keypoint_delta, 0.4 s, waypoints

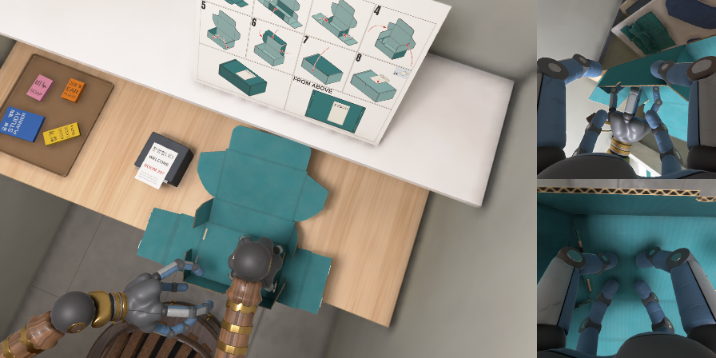R -36 1113 18, 0 100 0, -49 0 87, 45, tips 0 -33 179, 33 0 179, 0 32 179, -32 0 179. L -192 1028 -65, 74 67 7, -65 69 30, 100, tips 0 60 179, 60 0 179, 0 -60 179, -60 0 179. Base. Camera 1134, 0 97 22, 100 0 0

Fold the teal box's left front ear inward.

R500512498502500496498500504t500501500i500499502m499503502r500500501 L510495520503497499497503501t500499500i500501501m500500500r500500500 B500500500
